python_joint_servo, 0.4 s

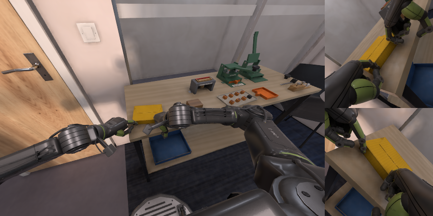R joints 67 43 -72 134 43 -91 71, 404 -99 803, 0 0 -100, 98 20 0, 22, tips 17 21 106, 17 73 107, 6 43 74, -10 40 66, -21 39 60. L joints 69 51 -79 129 42 -52 44, 432 59 802, 19 -17 -97, -71 66 -25, 0, tips 33 -78 94, 29 -109 121, 6 -40 64, -10 -38 58, -22 -37 55. Torso joints 269. Base. Camera 101 -22 1243, 71 -20 -68, -27 -96 0
right.servo_j([1.172, 0.749, -1.257, 2.333, 0.758, -1.593, 1.234])
right.gripper.move(0.022)
right.move_thumb(0.017, 0.021, 0.106)
right.move_index(0.017, 0.073, 0.107)
right.move_middle(0.006, 0.043, 0.074)
right.move_ring(-0.010, 0.040, 0.066)
right.move_little(-0.021, 0.039, 0.060)
left.servo_j([1.199, 0.884, -1.386, 2.246, 0.741, -0.906, 0.769])
left.gripper.move(0.000)
left.move_thumb(0.033, -0.078, 0.094)
left.move_index(0.029, -0.109, 0.121)
left.move_middle(0.006, -0.040, 0.064)
left.move_ring(-0.010, -0.038, 0.058)
left.move_little(-0.022, -0.037, 0.055)
torso.move(0.269)
base.move(0.000, 0.000, 0.000)

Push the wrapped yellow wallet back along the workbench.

right.servo_j([1.176, 0.795, -1.225, 2.192, 0.799, -1.474, 1.095])
right.move_index(0.016, 0.073, 0.107)
right.move_middle(0.006, 0.044, 0.074)
left.servo_j([1.232, 0.763, -1.386, 2.066, 0.796, -0.879, 0.700])
left.gripper.move(0.001)
left.move_index(0.029, -0.108, 0.122)
